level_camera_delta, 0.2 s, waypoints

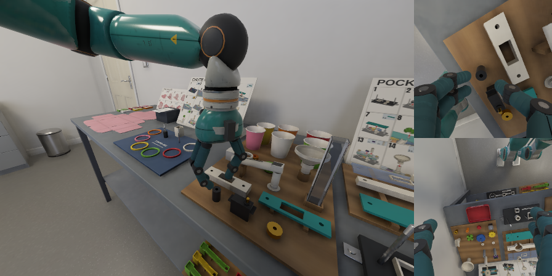R 358 -101 -208, 0 100 0, -70 0 72, 126, tips 0 -75 146, 12 74 147, -12 74 147. L 24 195 237, 1 100 1, 94 -1 35, 32, tips 0 25 145, 12 -24 147, -12 -24 147. Base. Head 46 24. Camera 270, 0 41 91, 100 0 0

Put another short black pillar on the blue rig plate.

R500500500i500500500m500500500 L501520501500500500501t500500500i500499500m500500500 B500500500
